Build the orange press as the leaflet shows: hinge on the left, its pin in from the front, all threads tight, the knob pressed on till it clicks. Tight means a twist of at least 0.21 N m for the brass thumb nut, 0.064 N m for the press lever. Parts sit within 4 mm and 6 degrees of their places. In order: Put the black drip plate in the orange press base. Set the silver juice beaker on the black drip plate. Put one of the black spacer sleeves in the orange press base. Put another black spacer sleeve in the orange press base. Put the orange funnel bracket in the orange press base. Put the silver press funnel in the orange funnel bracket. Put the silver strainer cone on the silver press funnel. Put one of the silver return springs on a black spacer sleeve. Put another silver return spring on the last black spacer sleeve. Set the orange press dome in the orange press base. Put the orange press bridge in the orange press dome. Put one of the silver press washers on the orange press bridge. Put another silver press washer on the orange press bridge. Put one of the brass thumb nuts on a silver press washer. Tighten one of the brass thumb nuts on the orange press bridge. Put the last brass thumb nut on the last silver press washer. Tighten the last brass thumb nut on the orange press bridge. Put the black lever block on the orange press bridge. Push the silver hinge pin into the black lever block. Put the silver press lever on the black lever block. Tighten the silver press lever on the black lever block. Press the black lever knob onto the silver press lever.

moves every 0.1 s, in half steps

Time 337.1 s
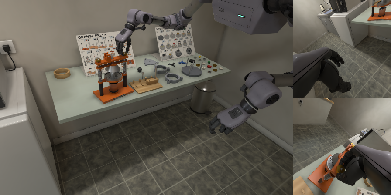C536 R474608517501600501425501434018t513529624i522564625m505561624r489540560l473538555e562573571 L588632389508598520596487525060t515491624i524416625m505416626r489460566l473463560e682573413

R499498496499610502500r500501497l500501498
R497498497501608502500
R497498497501608502500
R497498497502610501500t508534485i499484494r500501498l500501498
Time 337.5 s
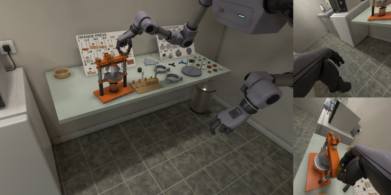C536 R474608518500600500400500507018t512529624i522563625m505561624r488541557l473538553e569592542 L588632388508598519596487525060t515491624i524416625m505416626r489460566l473463560e682573414

R497498497502608501500
R497498497502602501500
R495498497502564501500
R495498497502524501500
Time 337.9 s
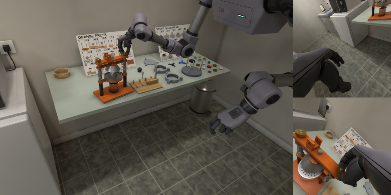C536 R474608517500600499424500565018t510529624i522563625m505562625r488542556l472539551e564595516 L588632388508598519596488525060t515491624i524416625m505416626r489460566l473463560e682573414

R496498499502506501500t513534485m500485493r500501500l500501500
hold
Rt511526491i499488496m500489495
Rt504509498i500496499m500496499
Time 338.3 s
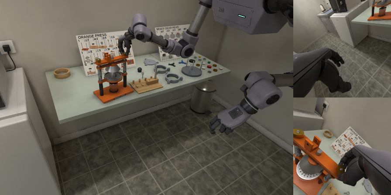C536 R474608517500600500427500568019t510529624i522563625m505562625r488543556l472540551e564595515 L588632388508598519596487525060t515491624i524416625m505416626r489460566l473463560e682573414

R496498499500504500500t499500500i500501500m500501500r500499500l500499500
Rt499500500
Rt500500499i500501500m500501500
Ri500501500m500501500
Rt501499500i500503500m500503500
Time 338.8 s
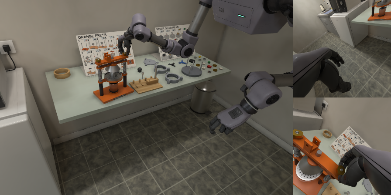C536 R474608517500600500428500569023t508526623i522564625m505564625r488542556l472539551e564595515 L588632388508598519596487525060t515491624i524416625m505416626r489460566l473463560e682573414

Rt503495500i501507500m500507500r500499503l500499502
Rt506494501i501507500m500508500r500499505l500499505
Rt508495500r500498508
R501500498500496500500t504500500i500501500m500501500r500499506l500499505
